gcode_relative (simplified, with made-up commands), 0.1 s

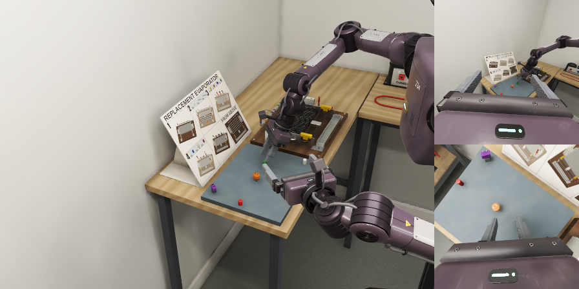R 537 -186 100, 40 16 -90, 37 -93 0, 40. L 457 274 403, 44 -90 -7, -90 -44 -2, 110. Base. Camera 467 1142 1045, 15 -82 -56, -99 -15 -5

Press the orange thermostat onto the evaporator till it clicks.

T1 G91 G1 X8.2 Y11.4 Z-4.1 A0.0 B-0.1 C2.4 S39.9
